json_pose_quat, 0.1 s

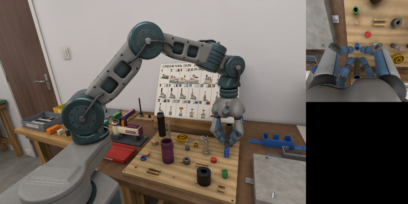R 475 -370 87, 0 0 -100, 77 64 0, 31, tips 0 -25 157, 25 0 158, 0 25 157, -25 0 157. Base. Camera -156 -351 446, 88 37 -31, 35 -93 -11
{"arm": {"position": [0.475, -0.370, 0.087], "rotation": [0.002, -0.425, -0.905, 0.001], "gripper": 0.031, "thumb": [0.000, -0.025, 0.157], "index": [0.025, 0.000, 0.158], "middle": [0.000, 0.025, 0.157], "ring": [-0.025, 0.000, 0.157]}, "base": [0.000, 0.000, 0.000]}

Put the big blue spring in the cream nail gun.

{"arm": {"position": [0.476, -0.369, 0.084], "rotation": [0.000, -0.425, -0.905, 0.003], "gripper": 0.032, "thumb": [0.000, -0.026, 0.157], "ring": [-0.025, 0.000, 0.158]}}
